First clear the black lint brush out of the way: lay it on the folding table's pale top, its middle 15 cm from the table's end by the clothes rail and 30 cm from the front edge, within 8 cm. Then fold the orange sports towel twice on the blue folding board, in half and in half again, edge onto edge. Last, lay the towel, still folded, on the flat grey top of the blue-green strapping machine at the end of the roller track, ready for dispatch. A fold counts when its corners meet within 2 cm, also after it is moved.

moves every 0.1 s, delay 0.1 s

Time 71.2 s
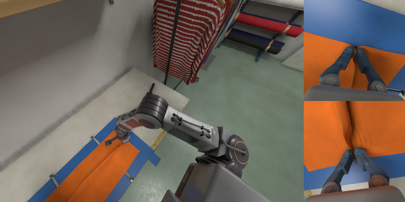C559 R455670280484597480422500563002e501568284 L381670185495600494422500563002e424578166 E448559

R489468509501500502500 L484464512501500502500
R484460513502500503500 L478456516501500503500
R477456518504500505500 L473453521503500505500
R471456523505500506500 L468454525505500507500
R465459528507500508500 L462458529507500509500
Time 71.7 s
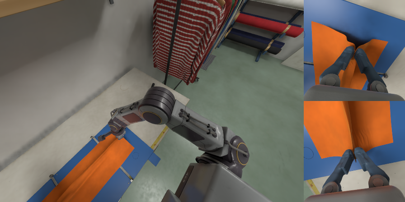C559 R448654286479596484423493563002e505559285 L372653192490599497422494563002e425571171 E448559

R460462531508500510500 L459462532507500510500
R460465532508500511500 L459465532508500511500
R461467531508500510500 L462468531508500511500
R466472527507500509500 L467472527507500510500
R473478521506501508500 L473478522505500508500
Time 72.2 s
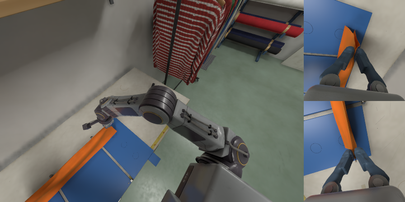C559 R432639299466594494424476561002e504559285 L356638205476597508424476561002e426571182 E448559

R483486513 L482486514503500505500
hold
L497498502501500501500
hold
hold
